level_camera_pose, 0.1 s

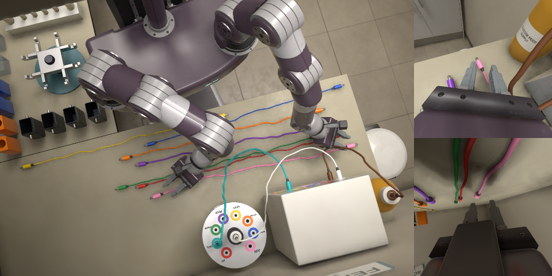R -119 1290 20, -61 57 -55, 67 1 -74, 31. L 479 1285 179, 79 56 -25, -31 0 -95, 31. Base. Camera 1343, 0 99 15, 100 0 0
R470822255439557445567501426031 L620821295579556475469500405031 B500500500

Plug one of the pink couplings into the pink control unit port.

L622823294579556474469499405035
